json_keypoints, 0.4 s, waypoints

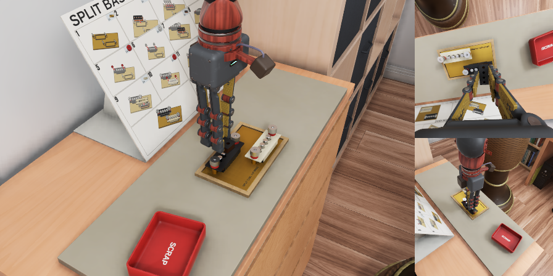R 659 235 873, -1 -1 -100, 32 95 -1, 23. Camera 481 786 1335, 26 -73 -63, -94 -34 0
{"arm": {"points": [660.1, 236.8, 992.5, 652.6, 215.0, 872.8, 666.3, 255.9, 872.3]}}

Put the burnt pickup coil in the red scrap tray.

{"arm": {"points": [664.6, 383.0, 992.1, 663.5, 365.8, 872.2, 664.5, 399.4, 872.0]}}
